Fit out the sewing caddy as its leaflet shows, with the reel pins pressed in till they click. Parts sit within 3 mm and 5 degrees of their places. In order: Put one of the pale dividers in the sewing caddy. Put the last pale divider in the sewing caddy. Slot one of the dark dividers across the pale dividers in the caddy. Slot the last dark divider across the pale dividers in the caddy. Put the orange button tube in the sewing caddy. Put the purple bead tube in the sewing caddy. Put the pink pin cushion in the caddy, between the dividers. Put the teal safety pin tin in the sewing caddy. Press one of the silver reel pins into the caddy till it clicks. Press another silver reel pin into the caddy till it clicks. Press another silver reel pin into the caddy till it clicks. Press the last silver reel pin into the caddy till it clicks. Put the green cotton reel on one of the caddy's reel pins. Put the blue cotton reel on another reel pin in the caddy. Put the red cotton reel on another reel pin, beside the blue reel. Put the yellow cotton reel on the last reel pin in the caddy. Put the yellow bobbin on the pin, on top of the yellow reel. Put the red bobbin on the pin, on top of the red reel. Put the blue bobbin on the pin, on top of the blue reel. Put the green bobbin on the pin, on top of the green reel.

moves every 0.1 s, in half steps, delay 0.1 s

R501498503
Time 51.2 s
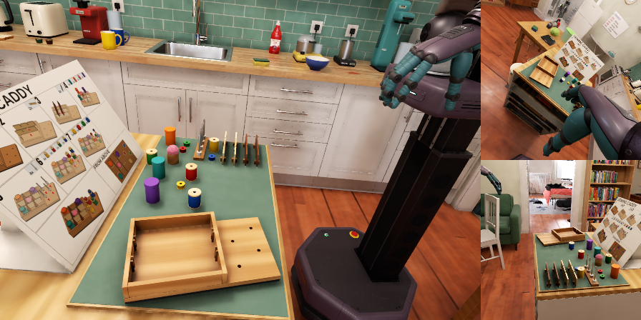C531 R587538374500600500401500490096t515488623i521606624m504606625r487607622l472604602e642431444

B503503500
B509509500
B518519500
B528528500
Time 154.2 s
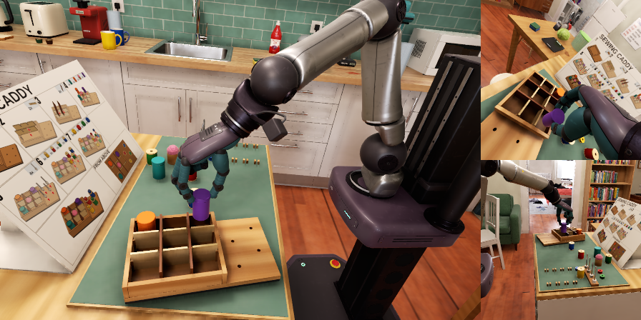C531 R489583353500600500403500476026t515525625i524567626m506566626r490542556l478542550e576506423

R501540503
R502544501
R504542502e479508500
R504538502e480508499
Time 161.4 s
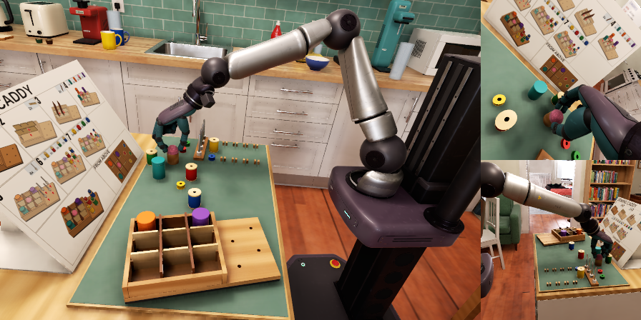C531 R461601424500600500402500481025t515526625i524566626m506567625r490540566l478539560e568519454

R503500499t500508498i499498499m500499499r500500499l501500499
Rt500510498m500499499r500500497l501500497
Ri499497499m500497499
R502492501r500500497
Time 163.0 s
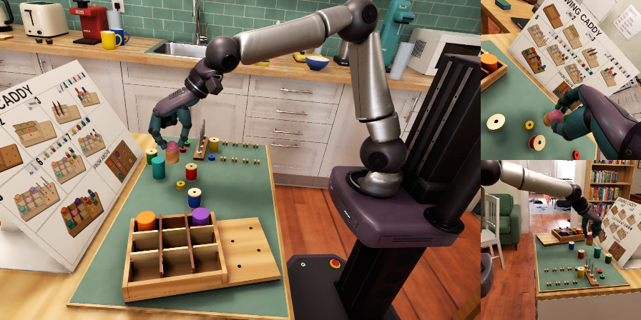C531 R467584398500600500402500481023t515528625i523566625m506566625r490542558l478541553e572511441

R532496368e484496449
R532494368e480500448
R531496369e476504447
R531496369e473506445
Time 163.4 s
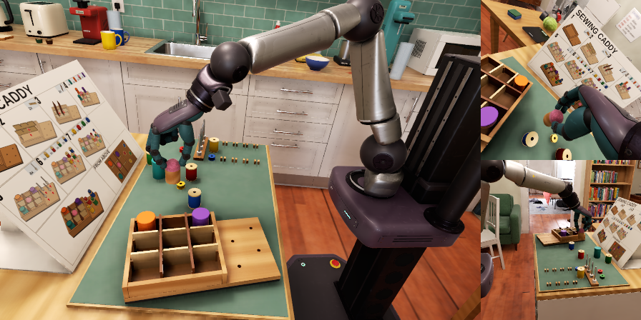C531 R471584376501600500402500481023t515527625i523566625m506566625r490542558l478541553e570510432

R531496369e469510443
R529496373e469512443
R529496382e471514444
R524498400e473514449
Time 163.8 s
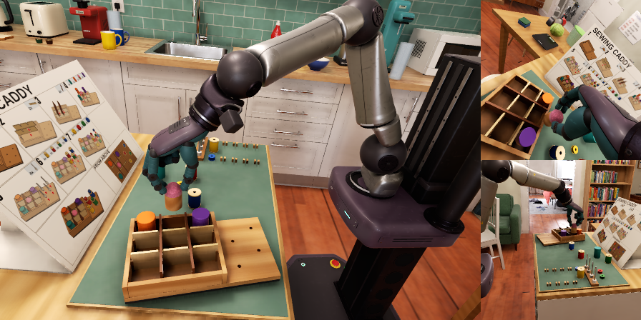C531 R476583355501600500402501481023t515527625i523566625m506566625r490542558l478541553e565511423

R519502422e477512458
R515506447499498502500e482510470
hold
hold
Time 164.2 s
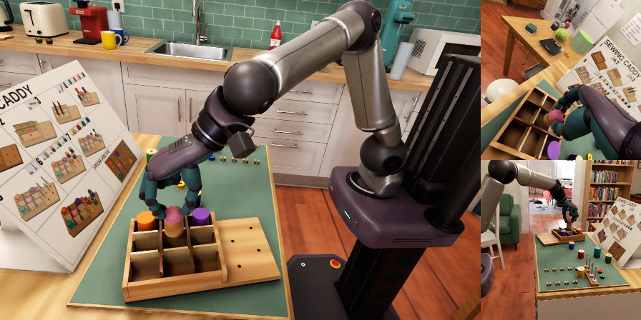C531 R479584340501600500402500480023t515527625i523566625m506566625r490542558l478541553e562513415

R503498499
R502498501500500500500
hold
hold
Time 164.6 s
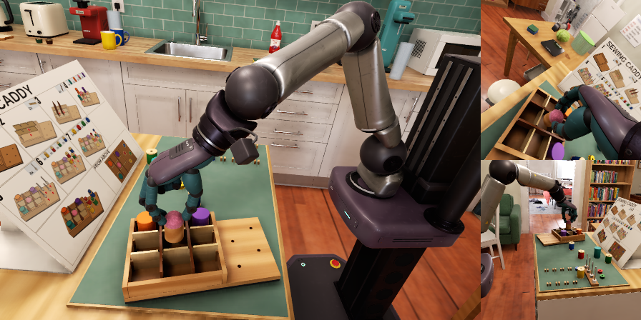C531 R480584339500600500402500480023t515527625i523566625m506566625r490542558l478541553e561513415

R501512503
R503524504
R503538504
R503542504
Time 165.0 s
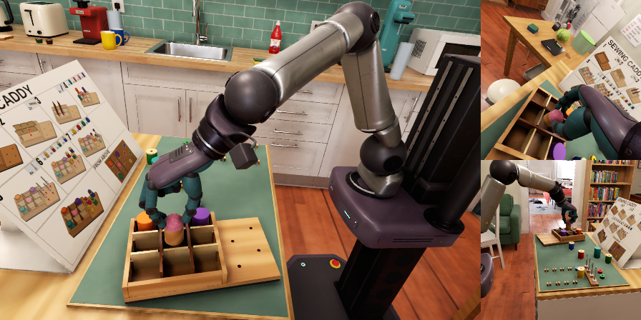C531 R480587339500600500402500480023t515527625i523566625m506566625r490542558l478541553e561514414

R501540503
R503536504
R504530502
R504522502
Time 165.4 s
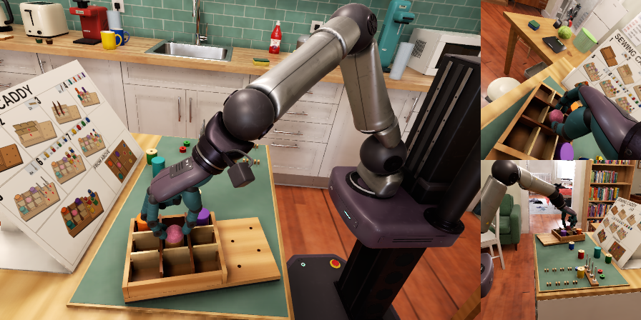C531 R480593339500600500402500480023t515527625i523566625m506566625r490542558l478541553e559514413

R502514501
hold
hold
R501498503
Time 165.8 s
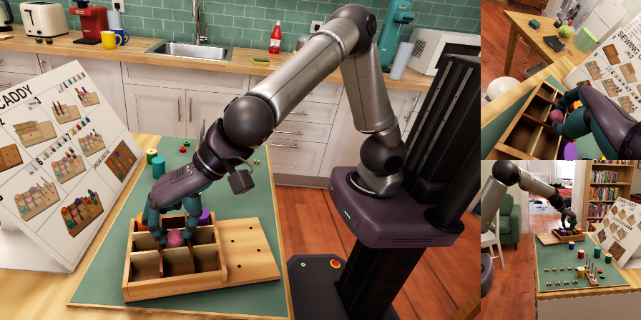C531 R480595339500600500402500480023t515527625i523566625m506566625r490542558l478541553e559515413

hold
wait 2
Rt500506498i500497499m500497499
Rt500502500i500499500m500499500
Rt500499500i500501500m500501500
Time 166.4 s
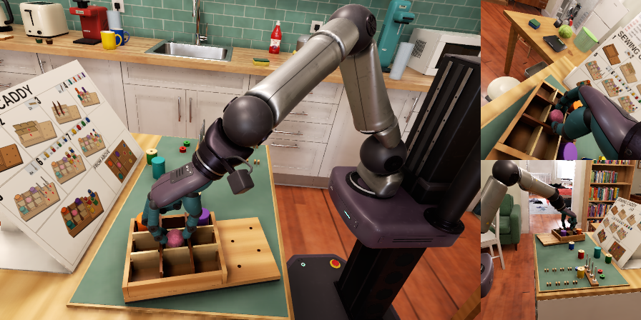C531 R480595339500600500402500480023t515527625i524566625m506566625r490542558l478541553e559515413

Rt500497500i500503500m500503500
Rt500495500i500505500m500505500
Rt500489500i500509500m500509500r500500502l500500502
Rt500489500i500508500
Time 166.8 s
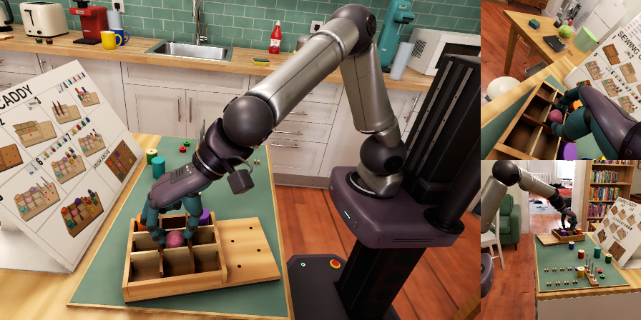C531 R480595339500600500402500480031t515524625i524570625m506570625r490542558l478541553e559515413

Rr500497504
Rt500499500r500498504l500500502
hold
Rr500500502
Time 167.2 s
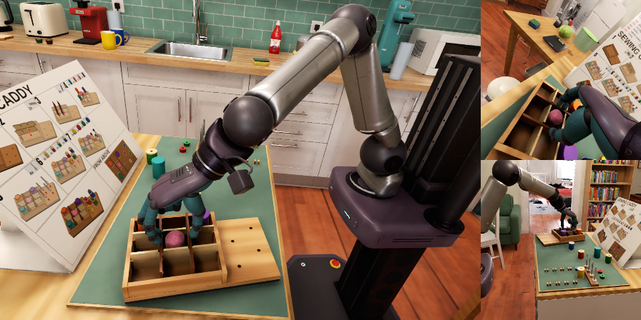C531 R480595339500600500402500480046t515515625i524576625m506576625r490540563l478541556e559515413

R502488501r500500502l500500502
R501472503t500501500
R499452511
R495438522r500501501l501499502
R485440549
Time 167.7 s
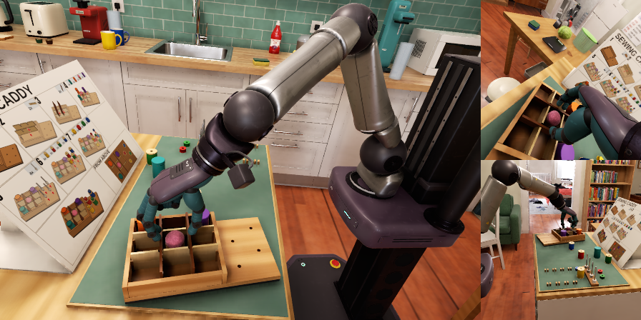C531 R480592339500600500402500480044t515517625i524576625m506576625r490540565l478541558e560514413

R475452577
R465472604
R459490619500502500500e511494556
R456504624e506500557
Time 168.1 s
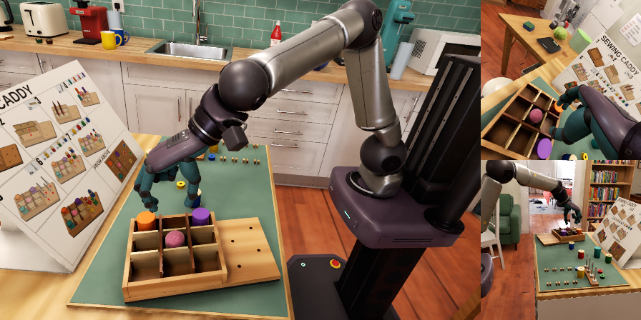C531 R476584349500600500402500480044t515517625i524576625m506576625r490540566l479540559e564512419

R456514626
R455518628
R457522627
R456522629
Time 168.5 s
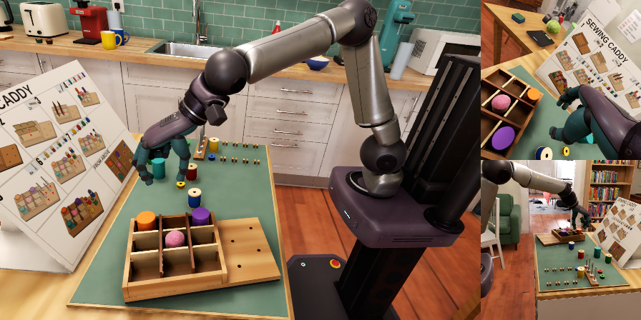C531 R468586369500600500402500481044t515517625i524576625m506576625r490540566l479540559e565512428

R457524627e489518560
R457522622e487522559
R461520615e485524558
R467518600e488524548
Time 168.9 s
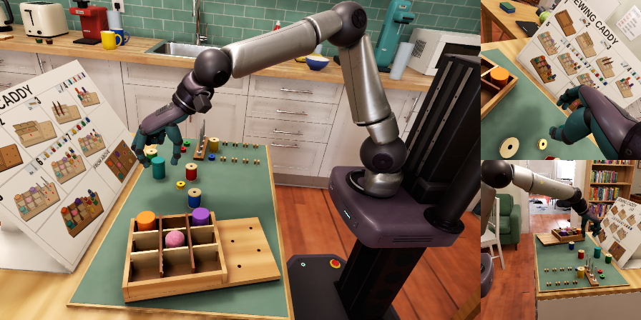C531 R461590389500600500402500481044t515517625i524576625m506576625r490540566l479540559e563514438

R473514581500502500500e490522540
R483508552
R492504528
hold
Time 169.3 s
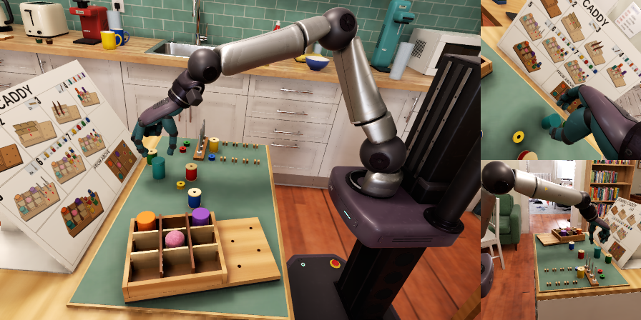C531 R456592404500600500402500481044t515517625i524576625m506576625r490540566l479540559e562518445

hold
hold
hold
R502510501
R504522502
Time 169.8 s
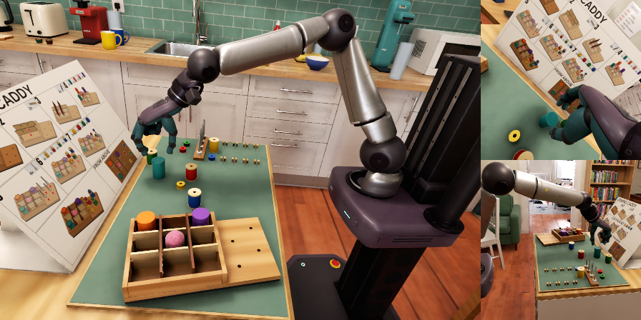C531 R455593405500600500402500482044t515517625i524576625m506576625r490540566l479540559e562518445

R504530502
R504532502
R502528501
R502524501
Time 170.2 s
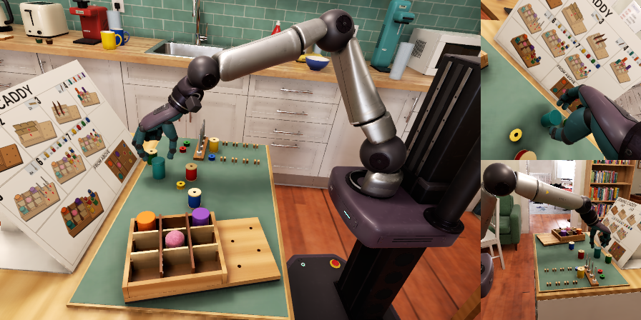C531 R456597405500600500402500481044t515517625i524576625m506576625r490540566l479540559e561519445

hold
hold
hold
hold
Rt500506500i500495500m500495500
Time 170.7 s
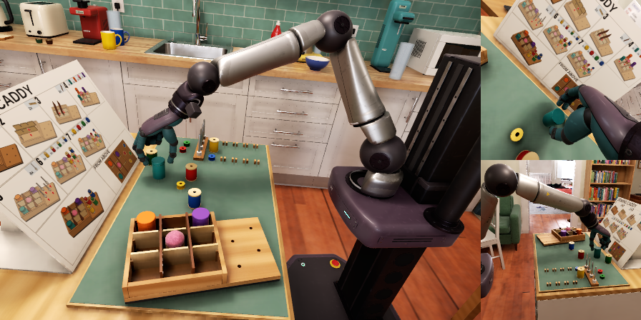C531 R456600405500600500402500482044t515517625i524576625m506576625r490540566l479540559e560519445

hold
Rt500506500i500495500m500495500
Rt500506499i500495500m500495500
Ri500495500m500495500
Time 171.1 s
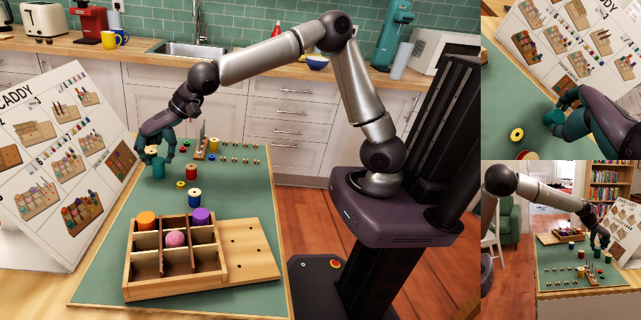C531 R456600405500600500402500482033t516523625i524571625m506571625r490540566l479540559e560519445

Rt499505500i500495500m500495500
Rt500501500i500499500m500499500
Rt500507498i500498499m500498499r500500499l500500499
Rt501514496i499495498m500495498r500500497l500500497
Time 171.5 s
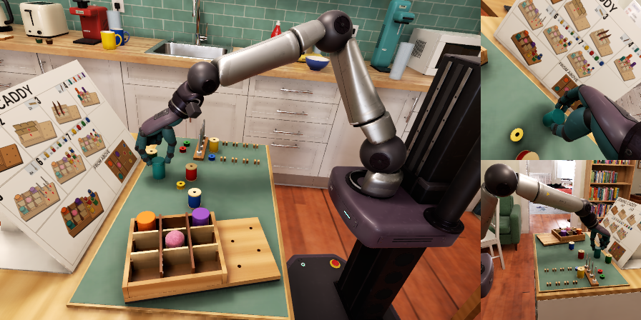C531 R456600405500600500402500482029t515524625i524568626m506568626r490540566l479540559e560519445

Rt501516495i499493498m500493497
R502492501t501514496r500500497
R503478499t501514496i499492498m499492497r500500497l501501498
R503460490l501501498
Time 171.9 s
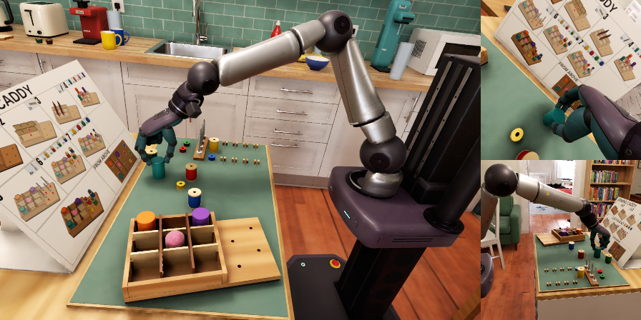C531 R456600405500600500402500482026t515527624i524568625m507568625r490540563l479540557e560519445

R506448476502498501500r500500497l501501498
R509444453r500500497l500500498
R515446429500498500500
R520452404500498500500r500501497l500500498e501486460
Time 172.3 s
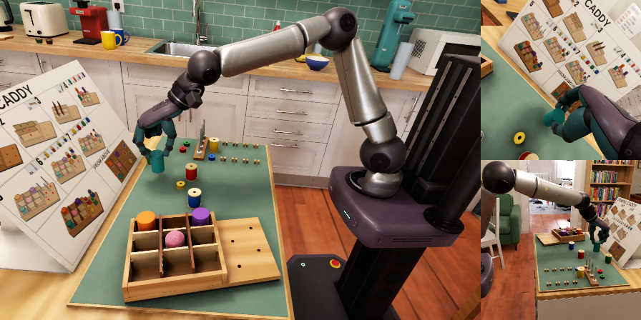C531 R456592401500600500402500481026t515527624i524568625m506568625r490540559l479541554e562517443

R524458386e496488452
R525464373500498500500
R527468365500498500500r499501499l500501499
R528470363500496500500
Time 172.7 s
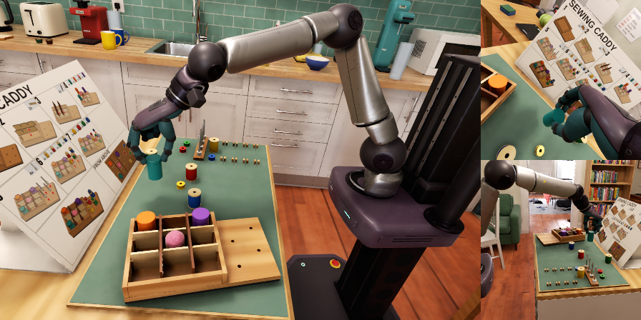C531 R460585382500600500402500480026t515527624i524568625m506568625r491541557l479541552e561515436

R529470361
R529470361i499492498r500501499
R526470362499498502500e474512434
R527472360e470518432
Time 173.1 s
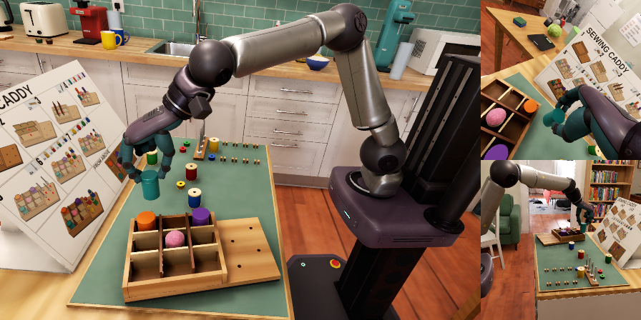C531 R464581359500600500402500478026t515527624i524568625m506568625r490542556l478542551e559515425

R526476362499496502500
R526486366
R526502375
R522520399500498500500
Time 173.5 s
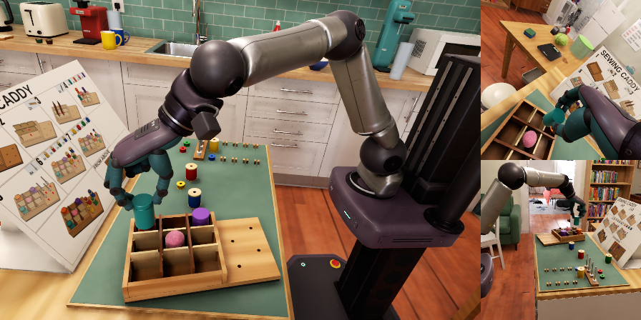C531 R468577337500600500403500477026t515527624i524568625m506568625r490542556l478542551e554518413

R517536430
R509536462
R506524485
hold
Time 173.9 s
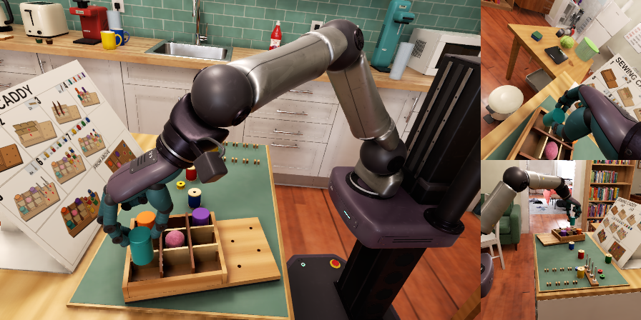C531 R470583325500600501403500476026t515527624i524568625m506568625r490542556l478542551e551522404

R503502499
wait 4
R503498504
R502496505
hold
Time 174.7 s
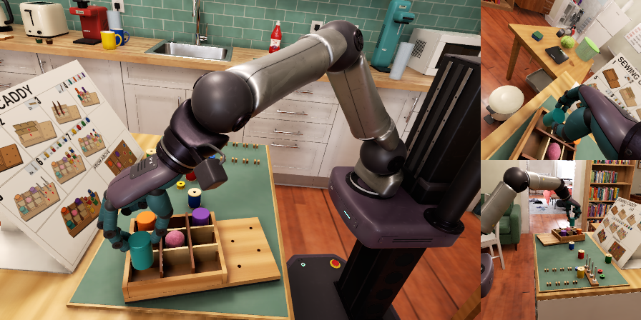C531 R470584324500600500403500476026t515527624i524568625m506568625r490542556l478542551e551522403

hold
hold
R504512502
R504526502498500499500
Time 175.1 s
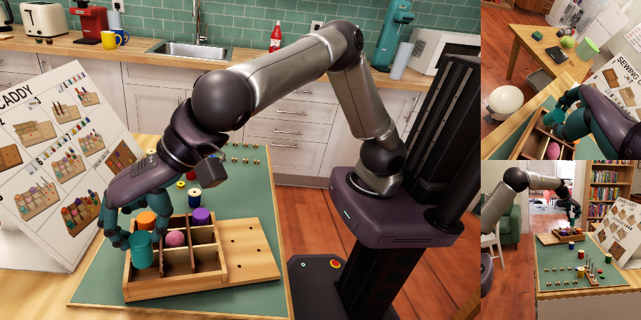C531 R470584325500600500403500476026t515527624i524568625m506568625r490542556l478542551e551522404

R504540502
R501544503
R501542503e487510502
R503538504
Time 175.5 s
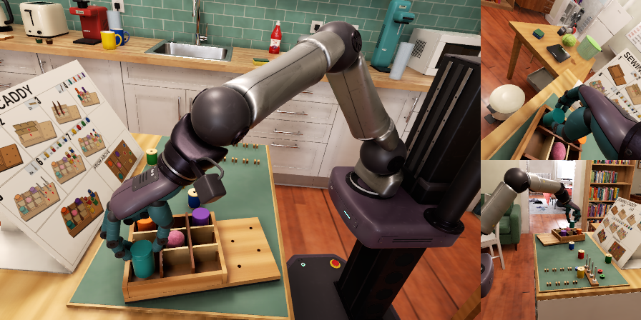C531 R470590325500600500403500476026t515527624i524568625m506568625r490542556l478542551e550522404

R503530504
R503524504
hold
hold
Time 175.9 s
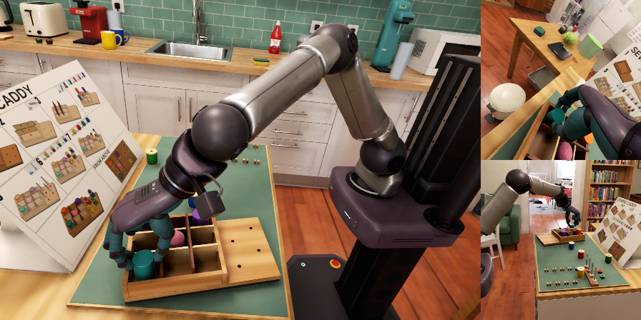C531 R470595325500600500403500476026t515527624i524568625m506568625r490542556l478542551e549524404

hold
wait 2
R501500503t500507499i499496499m500496499
Rt500501500i500500501m500500501
Rt500498500i500502500m500502500
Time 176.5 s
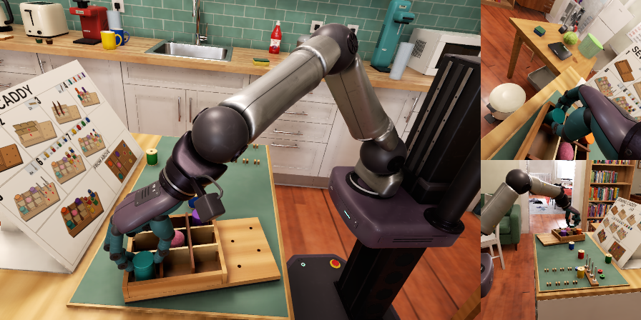C531 R470596325500600500403500476026t515526624i524568625m506568625r490542556l478542551e549524404

Rt500496500i500504500m500504500
Rt500493500i500507500m500508500r500499502l500499502
Rt500492500i500507500r500497503l500498504
Rt500491500i500504500r500498506l500499503
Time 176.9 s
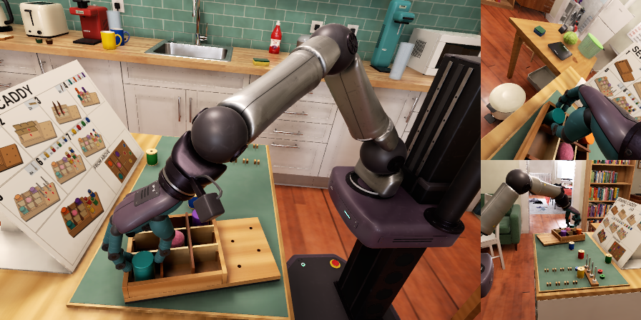C531 R470596325500600500403500476034t515523624i524572625m506572625r490542556l478541552e549524404

Rt500495500m501501500l501498503
Rt500499500r500500503l501498503
Rt500501500r500500502
R502488501r500500502l500500502
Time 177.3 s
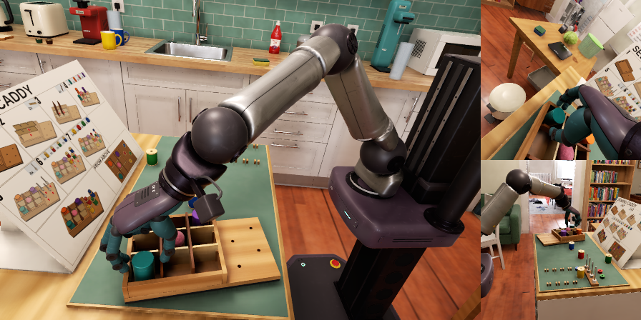C531 R470596325500600500403500476045t515516624i524576625m506576625r490540562l479538557e549524404

R502470501t500501500r500500502
R502450510r500500502l500500501
R503434524r500500502l500500501
R505432555
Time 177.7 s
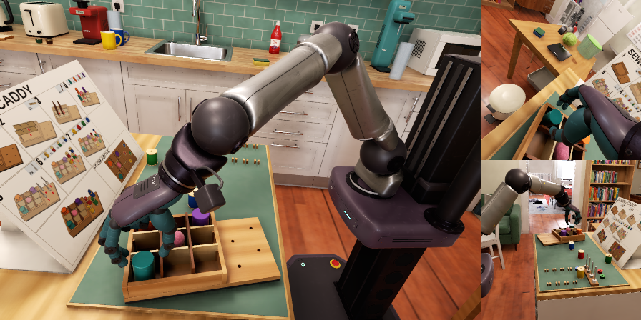C531 R470591325500600500403500476044t515517624i524576625m507576625r490540565l478538558e549523404

R508440586l501501501
R510458614e545460576
R511476633e551460584
R511492642e555464584
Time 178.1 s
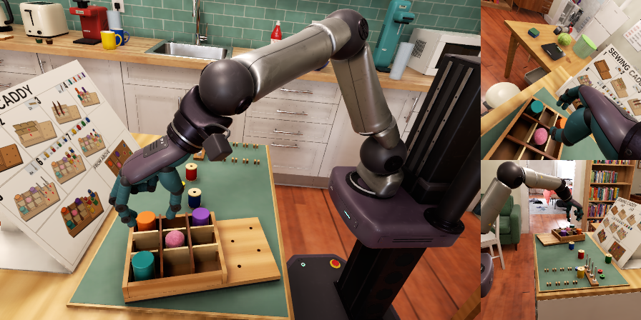C531 R471582339500600500403500476044t515517624i524576625m507576625r490540566l479539559e555517412

R511500644e559468577
R511504644e560472570
R511506644e558476565
R511508644e557480562
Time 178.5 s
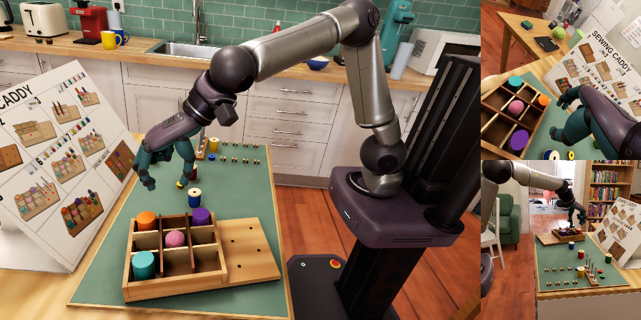C531 R473582362500600500403500476044t515517624i524576625m507576625r490540566l479539559e565512425

R510508646e555486559
R511508644e552490555
R511508644e550494554
R510508643e546498554
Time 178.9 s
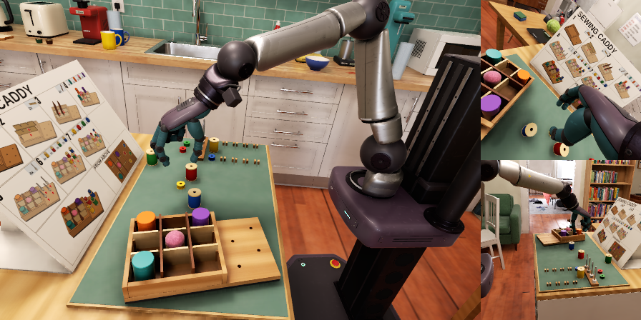C531 R474584385500600500403500476044t515517624i524576625m507576625r490540566l479539559e574509435

R510508643e542502557
R511508644e539506559
R511508644e535510562
R511508644e531516564
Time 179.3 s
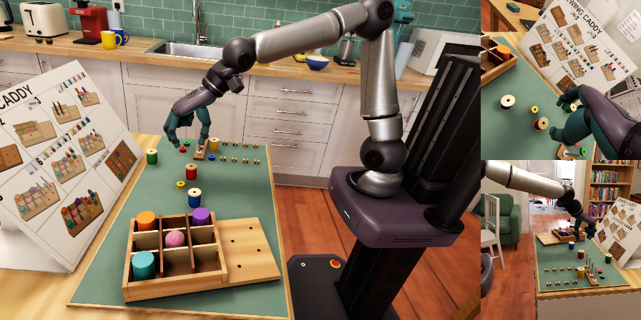C531 R476585409500600500403500476044t515517624i524576625m507576625r490540566l479539559e582509444

R510508643e530520568
R510508643e527524569
R511508644e527528569
R512508640e525532568
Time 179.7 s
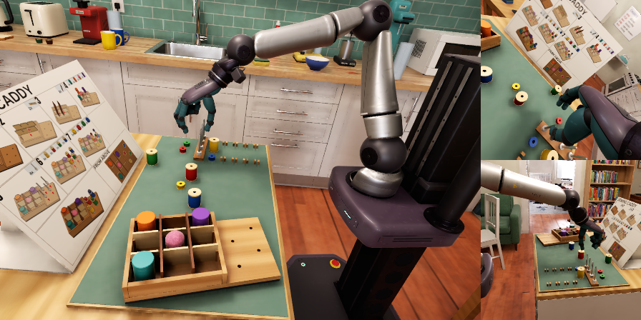C531 R477587432500600500403500476044t515517624i524576625m507576625r490540566l479539559e587511455

R512506635e522534564
R511506619e517532557
R508504600e514528546
R507504572e510520532
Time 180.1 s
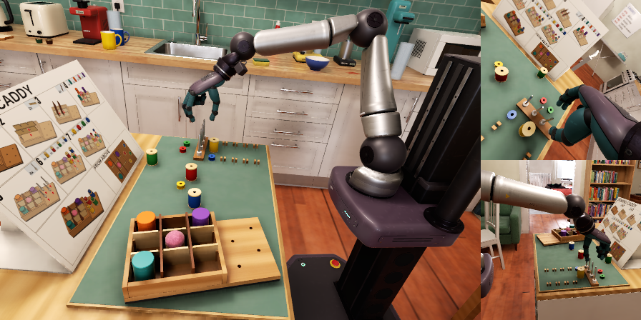C531 R478588454500600499403500476044t515517624i524576625m507576625r490540566l479539559e590517466

Re504512518
hold
hold
hold
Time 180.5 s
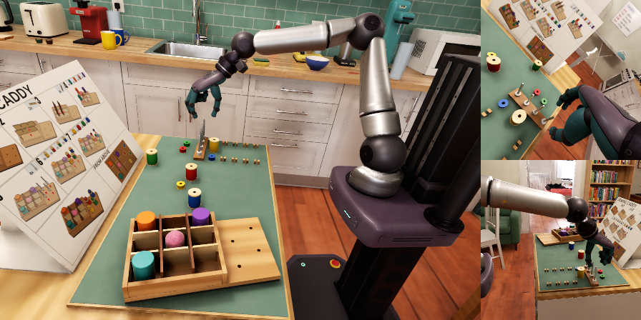C531 R479589461500600500403500476044t515517624i524576625m507576625r490540566l479539559e591519470

hold
hold
hold
R502498496
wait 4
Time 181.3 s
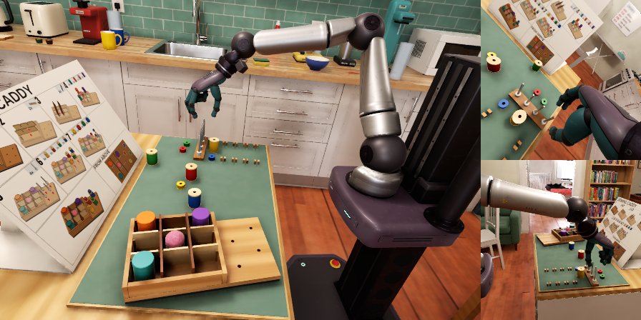C531 R479589460500600500403500476044t515517624i524576625m507576625r490540566l479539559e591519470

R503520499501500503500t500511500i500489500m500489500
R503540499t500504500i500498500m500498500
R503562499t500503501i500497500m500496500
R504570497498500504500t500503501i500495500m500495500
R504568497t500503500i500495500m500495500
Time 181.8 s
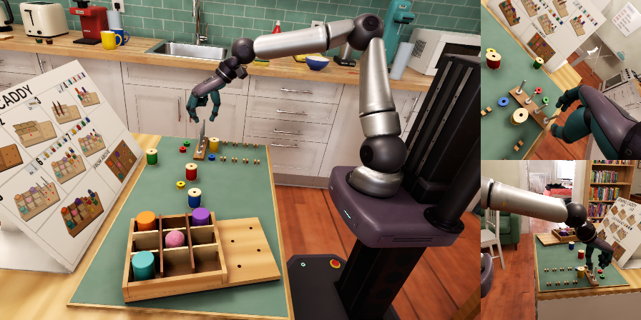C531 R479594460499600500403499476034t515522624i524572625m507572625r490540566l479539559e591520471

R504562497500500504500t500505500i500495500m500495500
R503548499t500506499i499497499m500497499
R503538499t500511498i499495499m499495498r500501498l500500498
R503522499t500501500i500499500m499500500r500501500l500500501
